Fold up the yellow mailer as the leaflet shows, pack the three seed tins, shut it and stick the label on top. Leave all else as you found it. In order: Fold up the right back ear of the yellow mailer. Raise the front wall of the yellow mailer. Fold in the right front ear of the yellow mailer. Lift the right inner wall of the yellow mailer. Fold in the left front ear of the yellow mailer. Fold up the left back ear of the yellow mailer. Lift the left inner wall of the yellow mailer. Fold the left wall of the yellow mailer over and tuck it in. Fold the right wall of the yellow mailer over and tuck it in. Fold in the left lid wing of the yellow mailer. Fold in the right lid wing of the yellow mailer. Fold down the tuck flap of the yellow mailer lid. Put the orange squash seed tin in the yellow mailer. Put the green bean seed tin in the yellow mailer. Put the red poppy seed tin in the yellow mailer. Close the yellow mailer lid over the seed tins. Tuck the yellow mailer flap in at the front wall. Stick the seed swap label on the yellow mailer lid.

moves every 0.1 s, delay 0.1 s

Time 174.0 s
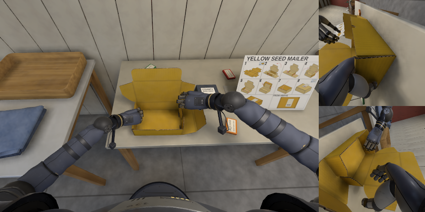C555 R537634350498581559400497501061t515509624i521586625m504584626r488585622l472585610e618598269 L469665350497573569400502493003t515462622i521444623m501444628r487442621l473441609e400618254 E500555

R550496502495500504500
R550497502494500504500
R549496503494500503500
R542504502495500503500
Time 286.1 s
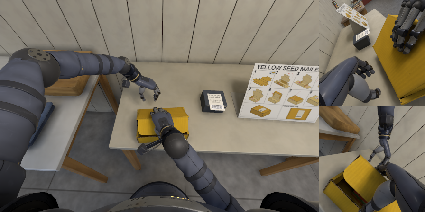C555 R497641325491595529470470590096t515487623i521608623m504607625r487607621l472603603e563633236 L489649367501599485400499491042t515482625i521425626m504425626r488424621l473422609e428559319 E500555

L521534495e518534495
Rt499504501i500493502m500498500 L511524490
Ri500492502 L504512486
Rt500504501i500491503 L500505489
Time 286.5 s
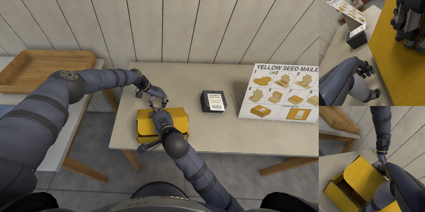C555 R497641325491595529470469590096t515488623i521607623m504606626r487607621l472603603e563633236 L498662365501599485400500491042t515482625i521425626m504425626r488424621l473422609e436573318 E500555

Rt500505501i500489503
Ri500487503
Ri500486504
Rt500504501i500485504
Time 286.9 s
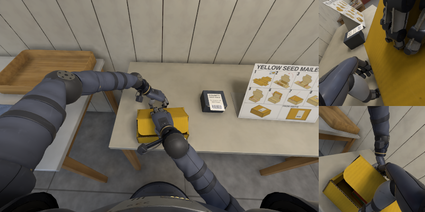C555 R497641325491595529470469590096t515489623i521606624m504606625r487607621l472603603e563633236 L499664362501599486400500491042t515482625i521425626m504425626r488424621l473422609e434573318 E500555

hold
Rt499503500
hold
hold
Rm500501500
Rt499502501
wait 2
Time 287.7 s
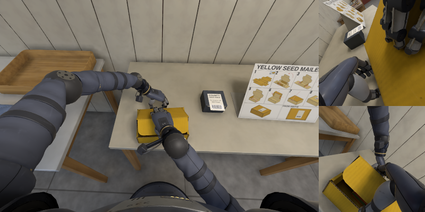C555 R497641325491595529470469590096t516489623i521605624m504606625r487607621l472603603e563633236 L499664362501599486400500491042t515482625i521425626m504425626r488424621l473422609e434573318 E500555

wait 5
L500500499
R502504500497498499500e506501507 L499500498500499500500
R503505500496496499500t498503500e512500514 L498500496500497500500
R504506501496496498500e514499516 L498500496500496500500
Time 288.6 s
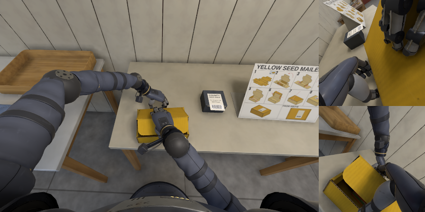C555 R498641325490595528469470590096t517489623i521606624m504606625r487607621l472603603e564633238 L498664361501599486401500489042t515482625i521425626m504425626r488424621l473422609e433572318 E500555

R504507503495496498500t497503500e513498518 L499500496500496500500
R502510508492497497500e510497527
R501513514489499496500t497503501e506496536
R500514517488500495500t496504501e503494540 Li501501499
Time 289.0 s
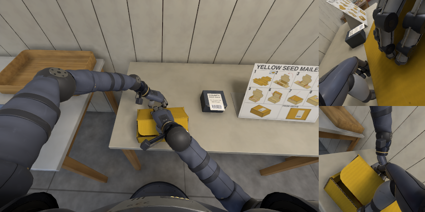C555 R498643328491597522464476590096t517489622i521605624m504606625r487607621l472603603e569632246 L498664360502599487401500485042t514481625i521424626m504425626r488424621l473422609e430570318 E500555

R500514516488499495500e502493538 Lt501500499
R500510510491499496500t496505501e501495524
Re499498509
L500500499
